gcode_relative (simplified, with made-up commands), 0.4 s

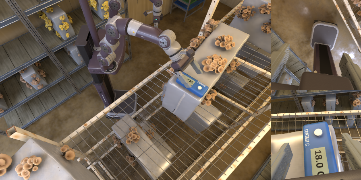R 569 -466 1614, 64 -47 -61, -58 -81 0, 90. L 395 188 1364, 0 0 -100, 0 -100 0, 94. Camera 354 -888 2235, -7 48 -87, 100 9 -3

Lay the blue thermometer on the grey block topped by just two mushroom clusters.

T1 G91 G1 X-32.6 Y23.4 Z38.5
T2 G91 G1 X-0.3 Y0.2 Z0.1
